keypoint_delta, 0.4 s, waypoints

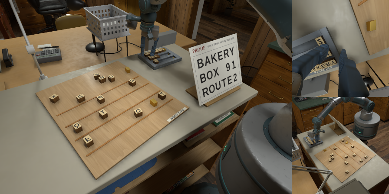R 4 441 866, -8 99 10, -99 -8 7, 34. Base. Camera 514, 2 66 75, 100 -3 0

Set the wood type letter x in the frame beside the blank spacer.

R447497449485496535504502465 B500500500
